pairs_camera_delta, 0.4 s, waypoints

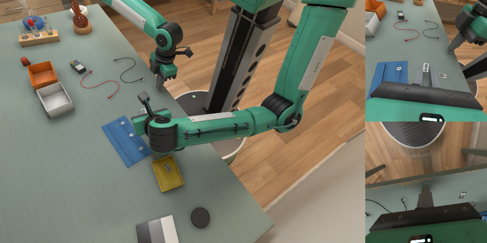R -90 -139 825, -22 62 75, 55 72 -42, 0. L -126 -29 717, -37 -31 88, 92 -27 29, 15. Camera 631, 9 -56 -82

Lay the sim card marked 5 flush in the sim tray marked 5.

R: position x=+2 y=+9 z=+5 rotation rx=+0.7 ry=-3.6 rz=-5.3 | L: position x=+0 y=+0 z=+0 grip=-6
